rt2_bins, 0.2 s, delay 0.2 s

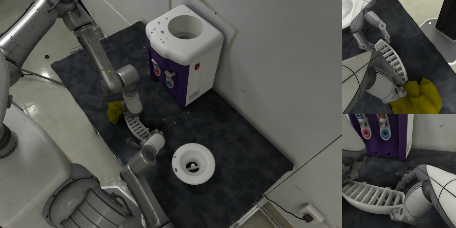R 442 -25 30, 11 56 -82, 98 -19 0, 39, tips 14 22 134, 25 77 136, 7 78 136, -12 71 131. L 464 126 71, 0 50 -86, 17 85 50, 0, tips 16 -36 135, 26 -50 135, 9 -54 137, -11 -51 131. Base. Camera 100 -424 1088, 41 32 -85, 64 -77 1

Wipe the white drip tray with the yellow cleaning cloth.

0 128 128 128 128 128 128 197 128 128 128 128 128 128 128 128 128 128 128 128 125 125 128 128 128 128 255 128 128 128 128 128 128 128 128 128 128 128 128 128 128 128
